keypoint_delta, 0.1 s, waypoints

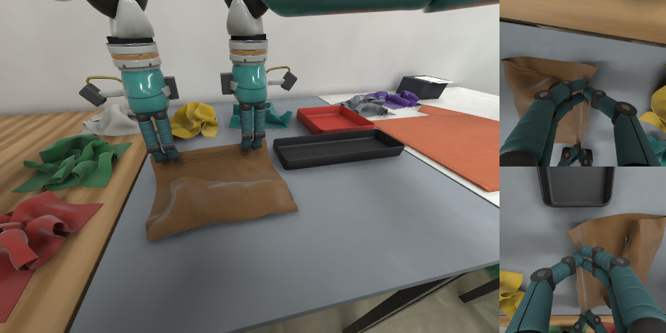R -2 190 325, 0 100 0, 24 0 -97, 0, tips 0 -7 146, 12 4 147, -12 4 147. L -155 191 285, 0 100 0, -28 1 96, 0, tips 0 9 145, 12 -4 146, -12 -4 147. Base. Head -12 38. Camera 248, 0 61 79, 100 0 0

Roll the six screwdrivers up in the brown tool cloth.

R505481480501501499501501499t500514493i500490496m500489495 L504482484500500500501500500t500486493i500510495m500511495 B500500500 E496498
